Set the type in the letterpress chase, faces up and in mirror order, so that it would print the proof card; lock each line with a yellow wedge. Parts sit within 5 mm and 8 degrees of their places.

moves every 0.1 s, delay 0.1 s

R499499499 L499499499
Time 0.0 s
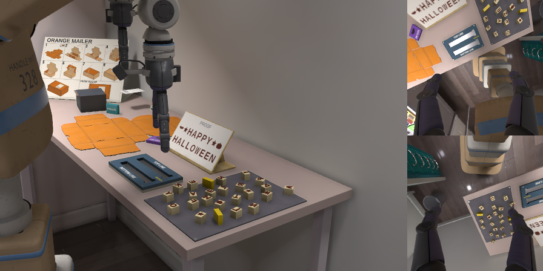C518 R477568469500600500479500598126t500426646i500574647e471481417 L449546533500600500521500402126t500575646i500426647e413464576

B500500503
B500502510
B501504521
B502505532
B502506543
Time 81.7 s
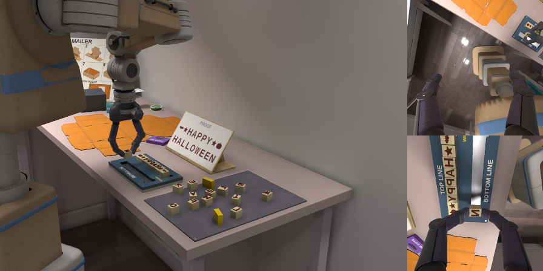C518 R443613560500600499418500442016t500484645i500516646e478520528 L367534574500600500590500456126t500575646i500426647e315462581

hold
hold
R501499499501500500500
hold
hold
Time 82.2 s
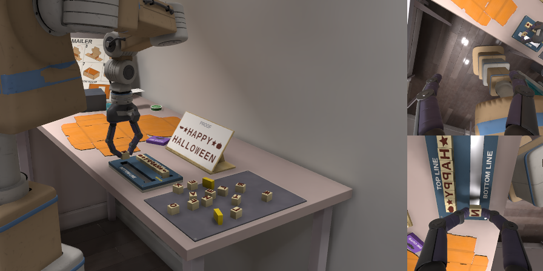C518 R442614561500600500418500442016t500484645i500516646e476521529 L368534574500600500590500456126t500575646i500426647e315462581

R500498498
hold
R500502500
R500508501
R499511502
R499509501
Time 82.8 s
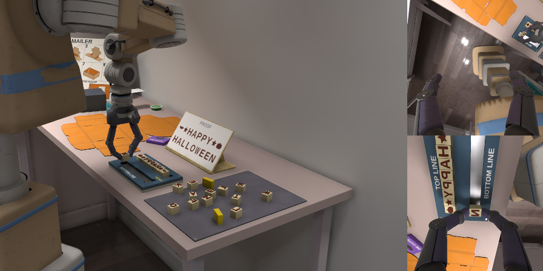C518 R441616562500600500418500442016t500484645i500516646e475522529 L368534574500600500590500457126t500575646i500426647e315462581

R498506501
R499504500
R500502499
hold
hold
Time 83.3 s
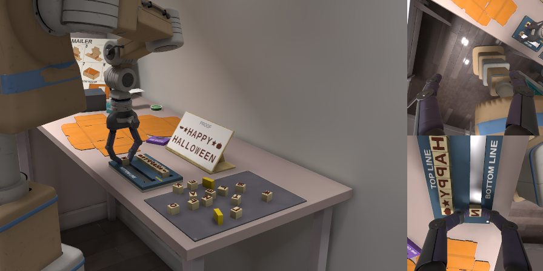C518 R441619563500600500418500442016t500484645i500516646e473524529 L368534574500600500590500457126t500575646i500426647e315462581

R500499499
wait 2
Rt500512495i500481492
R500499499t500501500i500499500
Rt500498500i500502500
R500498499t500497500i500504500
R500493499500501500500
R500486499
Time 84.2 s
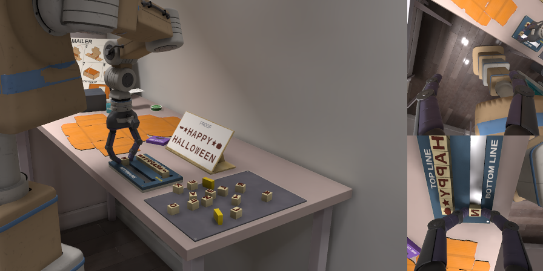C518 R441619563500600500418500442022t500481645i500519646e473524529 L368534574500600500590500457126t500575646i500426647e315462581

R503482497500503500500t500499500i500502500
R508483493500507500500t500498500
R520487484500517500500e524490491
R532491476500527500500t500498501i500501501e536488484
R544495467500537501500e546494474
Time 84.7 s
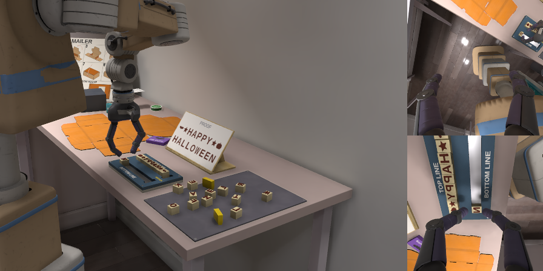C518 R444612561500600500412501452027t500478645i500521646e479520527 L367534574500600500590500456126t500575646i500426647e315462581

R549496463500542501500e548493468
R552497461500545500500e547493462
R551499461499545500500
R552500461499546500500
R550502462499544500500
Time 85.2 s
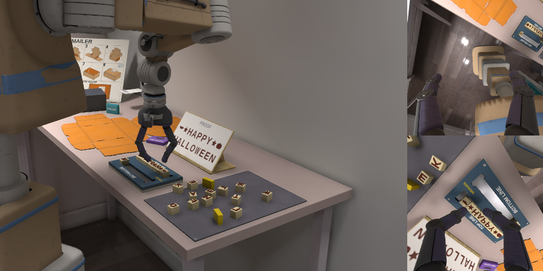C518 R469611543500600501403500523029t500477646i500522647e503517510 L368534574500600500590500457126t500575646i500426647e314462581

R546505466500540500500
R539508470500534500500
R526508480500523500500
R514507488499513499500
R505503496
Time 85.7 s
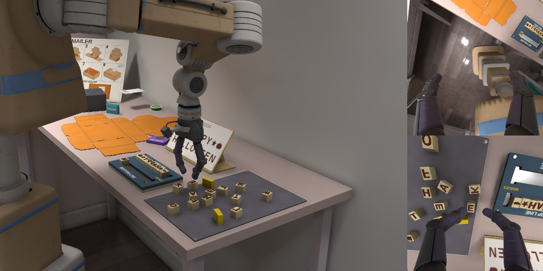C518 R490614527499600500436499577029t500477646i500522647e516519488 L368534574500600500590500457126t500575646i500426647e314462581

R500501499
hold
hold
R499508500501500500500t500506500i500494500
R498516500
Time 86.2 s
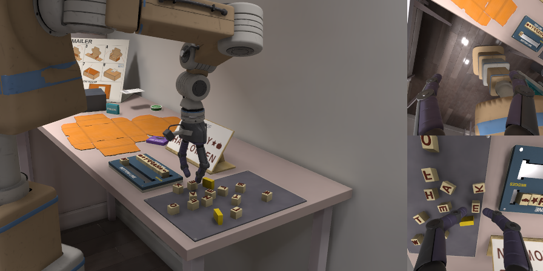C518 R492616526500600500439500579029t500477646i500522647e516520487 L368534574500600500590500457126t500575646i500426647e315462581

R499513499t500506500i500494500
R499504500500499500500t500506500i500494500
Rt500506500i500494500
Rt500501500i500497500
R499497498t500509496i500485494
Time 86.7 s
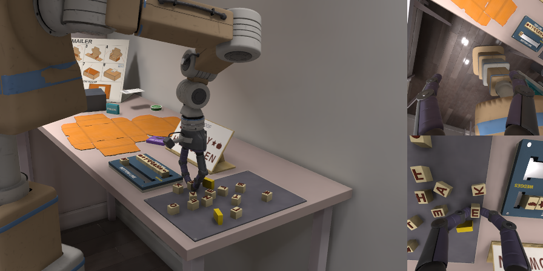C518 R492621527500600500439500579014t500485647i500516648e515522488 L368534574500600500590500457126t500575646i500426647e315462581

R500496496t500518491i500472485
R501497492t500526486i500463477e502495497
R501498489
R501498489t500525486
R501499490t500525487
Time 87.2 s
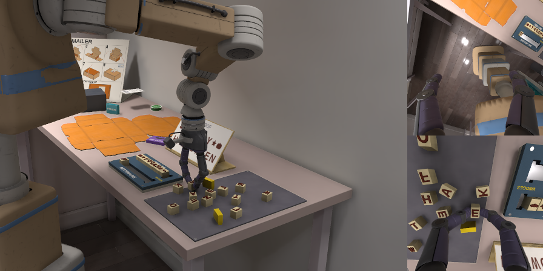C518 R492620524500600500439500579011t500487646i500514647e516521485 L368534574500600500590500457126t500575646i500426647e315462581

R500500494
R499501498
hold
R499500500
hold
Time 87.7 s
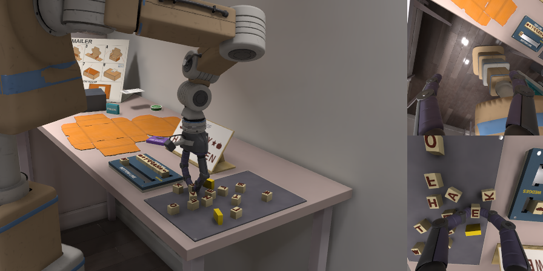C518 R492621522500600500439500579011t500487645i500514647e517521484 L368534574500600500590500457126t500575646i500426647e315462581

hold
R499497499t500519491i500471485
Rt500507497i500489496
Rt500499500i500501500
R499497500t500497500i500503500
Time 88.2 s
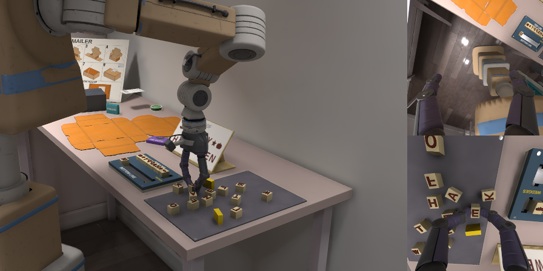C518 R492621522500600500439500579012t500486646i500514647e517521484 L368534574500600500590500456126t500575646i500426647e315462581

R499491500t500495500i500505500
R500484499t500488500i500511499
R503480495500498500500t500490500
R508481491500495500500t500494500i500506500
R518490484500490500500
